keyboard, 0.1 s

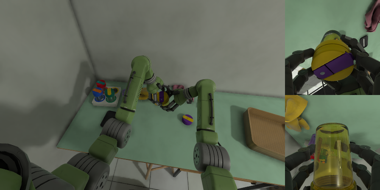R 135 584 486, -65 72 23, -13 19 -97, 55, tips 19 -35 146, 18 36 146, -18 36 146, -18 -36 146. L 113 529 477, 47 88 1, 63 -34 70, 61, tips 19 38 146, 18 -40 146, -18 -36 146, -18 37 146. Base. Camera 801, 0 73 68, 100 0 0

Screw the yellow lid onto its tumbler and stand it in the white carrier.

R> x15 L> x15 index 1 0 0
